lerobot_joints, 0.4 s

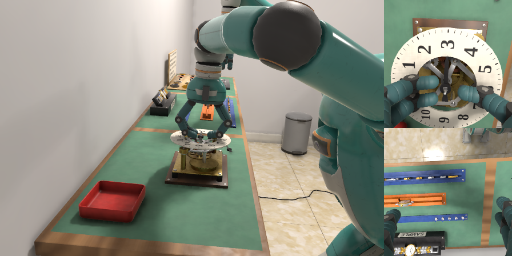R joints 151 98 -89 107 -61 110 134, 416 -338 213, 0 0 -100, 0 100 0, 126, tips 0 -75 146, 12 74 147, -12 74 147. L joints 138 62 -90 109 -69 83 -107, 470 94 82, 3 -2 -100, -100 1 -3, 22, tips 0 20 129, 12 -19 131, -12 -19 130. Torso joints 358. Base. Camera 446 903 355, 6 -95 -30, -100 -8 5
{"right_j1.pos": 150.6, "right_j2.pos": 98.1, "right_j3.pos": -88.9, "right_j4.pos": 107.0, "right_j5.pos": -61.1, "right_j6.pos": 110.0, "right_j7.pos": 134.1, "right_grip.pos": 100, "right_thumb_x.pos": 0.0, "right_thumb_y.pos": -74.9, "right_thumb_z.pos": 145.6, "right_index_x.pos": 11.5, "right_index_y.pos": 73.6, "right_index_z.pos": 146.7, "right_middle_x.pos": -11.5, "right_middle_y.pos": 73.6, "right_middle_z.pos": 146.7, "left_j1.pos": 138.4, "left_j2.pos": 62.2, "left_j3.pos": -90.5, "left_j4.pos": 108.9, "left_j5.pos": -68.6, "left_j6.pos": 82.5, "left_j7.pos": -106.8, "left_grip.pos": 18, "left_thumb_x.pos": 0.0, "left_thumb_y.pos": 20.4, "left_thumb_z.pos": 129.5, "left_index_x.pos": 11.5, "left_index_y.pos": -19.0, "left_index_z.pos": 130.8, "left_middle_x.pos": -11.5, "left_middle_y.pos": -19.2, "left_middle_z.pos": 130.4, "t1.pos": 358.2, "forward.pos": 0.0, "left.pos": 0.0, "turn_left.pos": 0.0}

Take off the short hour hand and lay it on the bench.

{"right_j1.pos": 150.6, "right_j2.pos": 98.1, "right_j3.pos": -88.9, "right_j4.pos": 107.0, "right_j5.pos": -61.1, "right_j6.pos": 110.0, "right_j7.pos": 134.1, "right_grip.pos": 100, "right_thumb_x.pos": 0.0, "right_thumb_y.pos": -74.9, "right_thumb_z.pos": 145.6, "right_index_x.pos": 11.5, "right_index_y.pos": 73.6, "right_index_z.pos": 146.8, "right_middle_x.pos": -11.5, "right_middle_y.pos": 73.6, "right_middle_z.pos": 146.8, "left_j1.pos": 138.5, "left_j2.pos": 62.1, "left_j3.pos": -90.5, "left_j4.pos": 108.8, "left_j5.pos": -68.6, "left_j6.pos": 82.6, "left_j7.pos": -106.7, "left_grip.pos": 9, "left_thumb_x.pos": 0.0, "left_thumb_y.pos": 14.3, "left_thumb_z.pos": 129.5, "left_index_x.pos": 11.5, "left_index_y.pos": -14.0, "left_index_z.pos": 130.8, "left_middle_x.pos": -11.5, "left_middle_y.pos": -14.2, "left_middle_z.pos": 130.4, "t1.pos": 358.2, "forward.pos": -0.1, "left.pos": -0.1, "turn_left.pos": 0.0}
